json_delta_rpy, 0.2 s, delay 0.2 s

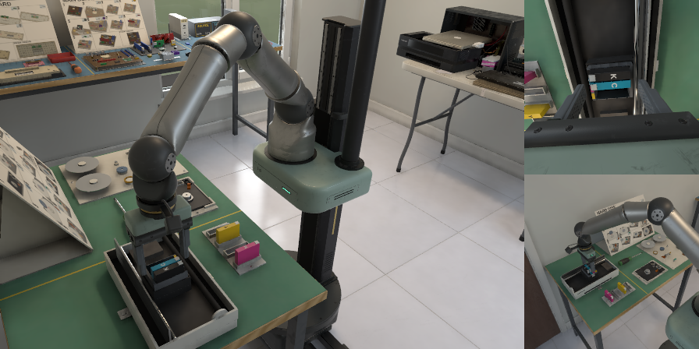R 591 298 100, 0 0 -100, 100 0 0, 77. Camera 805 908 677, -50 -69 -52, -82 57 3

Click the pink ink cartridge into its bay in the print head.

{"arm": {"position": {"x": -33.1, "y": 0.5, "z": 7.9}}}
